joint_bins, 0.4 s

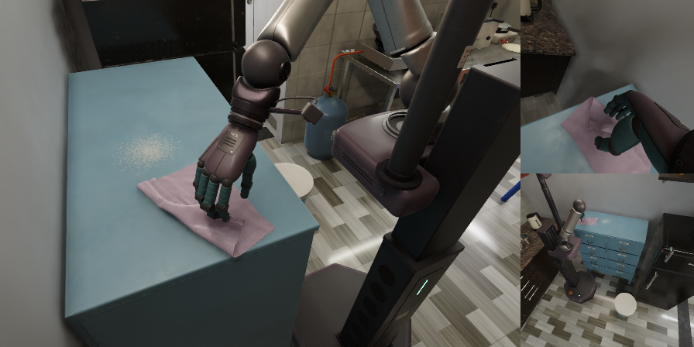R joints -39 38 66 108 -38 23 -3, -9 488 1171, 0 1 -100, -55 84 1, 48, tips 15 15 125, 21 78 125, 4 78 126, -12 78 122, -28 80 110. Torso joints 855. Camera -372 610 1575, 68 -32 -66, -41 -91 2

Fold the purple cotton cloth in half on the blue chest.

150 189 161 79 130 183 34 127 128 128 128 128 128 128 128 128 128 128 128 128 128 128 128 128
